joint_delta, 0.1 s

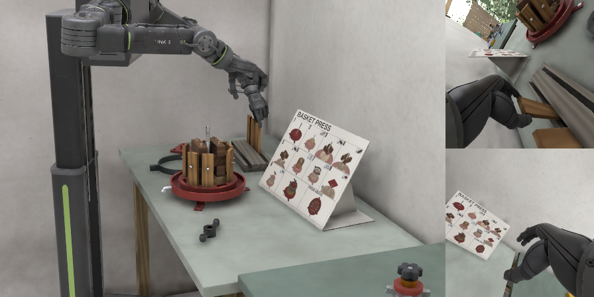R joints 84 90 -89 117 90 -33 4, 492 -329 450, 20 19 -96, 89 38 26, 59, tips 12 4 105, 20 75 105, 6 75 106, -9 34 55, -18 33 50. L joints 45 59 -79 51 141 -48 -119, 484 448 145, 20 7 -98, -33 95 0, 21, tips 12 -16 104, 12 -62 106, 6 -37 58, -8 -34 52, -17 -33 48. Torso joints 920. Base. Camera 605 -2062 847, -10 95 -31, 99 11 1

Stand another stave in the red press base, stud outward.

R500501500500500500500501t500500500i500500500m500500500r500500499l500500499 L528556492590469511562485t500487498i502513497m500500497r500500499l500500498 B500500500
